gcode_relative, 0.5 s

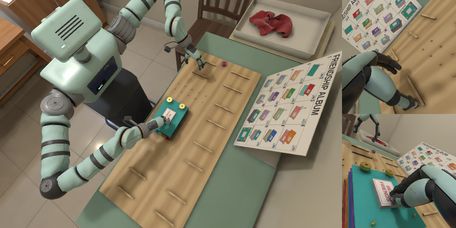R 511 -23 866, 0 48 -88, 62 69 38, 0, tips 12 36 104, 18 42 105, 3 41 104. L 492 287 893, 0 0 -100, -100 -1 0, 63, tips 13 -1 105, 18 -77 106, 4 -77 105. Base. Camera 739 -164 1551, -29 24 -93, 84 53 -13

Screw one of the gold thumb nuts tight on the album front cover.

T1 G91 G1 X0.3 Y0.0 Z-0.2
T1 M100 (thumb) 0.0 -3.2 1.6
T1 M100 (index) 0.3 3.3 1.4
T2 G91 G1 X-6.2 Y-87.8 Z-3.7 A0.3 B-0.1 C9.6 S44.7
T2 M100 (thumb) 0.1 -6.2 0.1
T2 M100 (index) 0.0 8.6 0.0
T2 M100 (middle) 0.0 10.1 0.1
